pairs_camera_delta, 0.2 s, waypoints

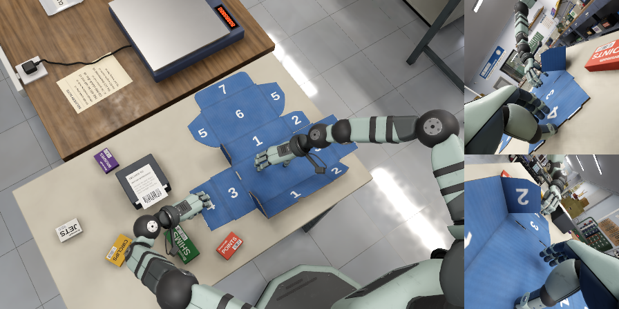R 122 37 1271, -18 38 91, -97 10 -23, 74, tips 12 -4 104, 18 82 105, 3 82 105, -10 82 102. L -86 158 1218, 32 10 94, -74 65 18, 18, tips 12 -23 105, 17 -53 105, 3 -54 105, -10 -54 102. Base. Camera 1210, 3 -37 -93

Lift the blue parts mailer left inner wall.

R: position x=+1 y=+8 z=+18 rotation rx=-0.9 ry=-2.0 rz=+0.5 grip=-15 thumb thumb_x=-2 thumb_y=+18 thumb_z=+2 index index_x=+0 index_y=+1 index_z=+0 middle middle_x=+0 middle_y=+0 middle_z=-1 ring ring_x=+0 ring_y=+0 ring_z=+0 | L: position x=+4 y=-3 z=+5 rotation rx=-0.3 ry=+0.3 rz=+0.0 grip=-1 thumb thumb_x=+1 thumb_y=-1 thumb_z=+0 index index_x=-1 index_y=+1 index_z=+0 middle middle_x=+0 middle_y=+0 middle_z=+0 ring ring_x=+0 ring_y=-1 ring_z=+0 | base forward=+0 left=+0 turn_left=+0.0
